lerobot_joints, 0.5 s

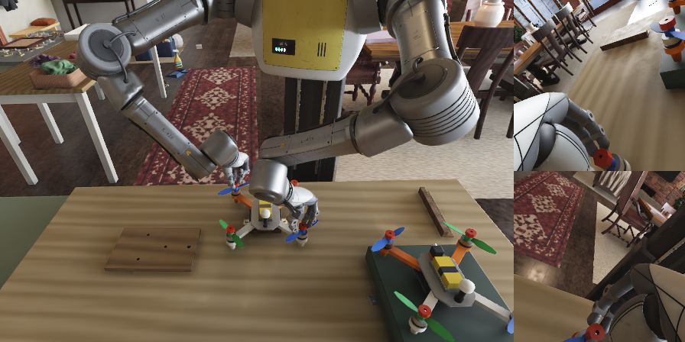R joints 76 35 -128 106 -69 45 60, 274 -156 904, 0 -1 -100, -100 -5 0, 15, tips 16 35 134, 26 65 135, 7 66 135, -11 44 70. L joints 75 27 -108 108 103 -72 -118, 385 96 905, 0 0 -100, 90 -43 0, 29, tips 15 -29 134, 26 -74 135, 7 -74 135, -11 -45 64. Torso joints 917. Base. Camera 976 221 1532, -74 -31 -59, -37 93 -3
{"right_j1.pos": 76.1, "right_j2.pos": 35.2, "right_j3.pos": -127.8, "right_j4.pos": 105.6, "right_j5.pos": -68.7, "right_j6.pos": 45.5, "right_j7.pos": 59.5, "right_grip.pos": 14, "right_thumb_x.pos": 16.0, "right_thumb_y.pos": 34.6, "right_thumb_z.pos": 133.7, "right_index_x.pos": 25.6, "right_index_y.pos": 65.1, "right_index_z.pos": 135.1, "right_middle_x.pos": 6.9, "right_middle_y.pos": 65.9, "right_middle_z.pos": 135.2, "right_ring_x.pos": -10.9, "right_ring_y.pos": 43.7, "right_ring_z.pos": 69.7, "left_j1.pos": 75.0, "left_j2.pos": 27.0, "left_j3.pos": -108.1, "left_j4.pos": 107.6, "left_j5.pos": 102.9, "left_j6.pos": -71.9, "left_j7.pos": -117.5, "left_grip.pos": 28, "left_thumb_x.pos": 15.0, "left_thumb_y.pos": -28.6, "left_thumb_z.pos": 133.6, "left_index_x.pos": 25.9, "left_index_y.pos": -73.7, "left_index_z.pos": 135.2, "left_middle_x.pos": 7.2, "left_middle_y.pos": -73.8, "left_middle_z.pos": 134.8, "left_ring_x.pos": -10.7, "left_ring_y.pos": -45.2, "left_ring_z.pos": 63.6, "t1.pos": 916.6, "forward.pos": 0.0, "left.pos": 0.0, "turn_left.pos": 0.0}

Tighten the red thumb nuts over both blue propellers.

{"right_j1.pos": 67.9, "right_j2.pos": 53.1, "right_j3.pos": -128.5, "right_j4.pos": 113.2, "right_j5.pos": -63.2, "right_j6.pos": 12.9, "right_j7.pos": 88.4, "right_grip.pos": 0, "right_thumb_x.pos": 17.1, "right_thumb_y.pos": 54.2, "right_thumb_z.pos": 127.6, "right_index_x.pos": 23.9, "right_index_y.pos": 54.1, "right_index_z.pos": 131.8, "right_middle_x.pos": 6.3, "right_middle_y.pos": 55.8, "right_middle_z.pos": 130.6, "right_ring_x.pos": -10.9, "right_ring_y.pos": 44.7, "right_ring_z.pos": 63.7, "left_j1.pos": 68.8, "left_j2.pos": 41.6, "left_j3.pos": -103.9, "left_j4.pos": 112.8, "left_j5.pos": 104.2, "left_j6.pos": -46.4, "left_j7.pos": -82.2, "left_grip.pos": 29, "left_thumb_x.pos": 15.0, "left_thumb_y.pos": -27.6, "left_thumb_z.pos": 134.6, "left_index_x.pos": 25.8, "left_index_y.pos": -74.6, "left_index_z.pos": 135.6, "left_middle_x.pos": 7.2, "left_middle_y.pos": -74.8, "left_middle_z.pos": 135.7, "left_ring_x.pos": -10.7, "left_ring_y.pos": -44.0, "left_ring_z.pos": 70.8, "t1.pos": 916.9, "forward.pos": 0.0, "left.pos": 0.0, "turn_left.pos": 0.0}
